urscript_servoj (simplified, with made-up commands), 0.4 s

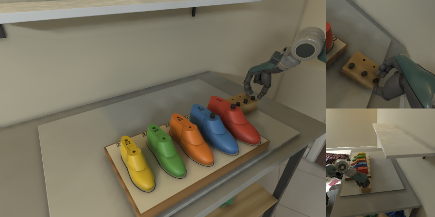R joints 115 104 -106 119 72 -67 28, 419 -445 882, -1 0 -100, 98 -19 -1, 24, tips 15 27 124, 24 66 125, 6 67 125, -10 40 66, -21 39 59. Torso joints 560. Base. Camera 167 221 1226, 63 -56 -54, -67 -74 -1
servoj([1.9986, 1.8169, -1.8558, 2.0692, 1.2541, -1.1620, 0.4897])
rq_move(190)
set_thumb([0.015, 0.027, 0.124])
set_index([0.024, 0.066, 0.125])
set_middle([0.006, 0.067, 0.125])
set_ring([-0.010, 0.040, 0.066])
set_little([-0.021, 0.039, 0.059])
set_torso([0.560])
set_base([0.000, 0.000, 0.0000])

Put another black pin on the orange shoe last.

servoj([1.9809, 1.8203, -1.8749, 2.0705, 1.2362, -1.1284, 0.4988])
rq_move(220)
set_thumb([0.015, 0.031, 0.124])
set_index([0.024, 0.058, 0.125])
set_middle([0.006, 0.060, 0.125])
set_little([-0.021, 0.039, 0.060])
set_base([0.000, 0.000, 0.0005])
